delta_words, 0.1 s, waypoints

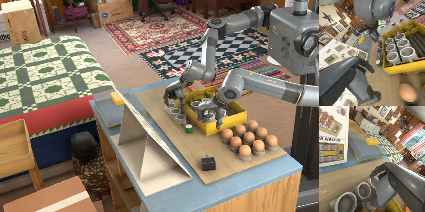R -1 858 1444, 0 100 -1, -78 1 62, 40, tips 17 8 123, 27 85 125, 6 44 75, -13 41 67. L 131 805 1190, -1 100 0, 78 0 -62, 36, tips 17 -10 123, 27 -82 125, 6 -44 75, -13 -40 67. Base. Camera 1704, -4 51 86, 100 9 0

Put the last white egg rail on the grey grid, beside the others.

R left 1 down 16 tipaway 0 close 1t500502500i499498500m500501500r500500499 L left 4 up 1 near 22 ccw 7t500501500i499500500m500500499r500500498 B500500500
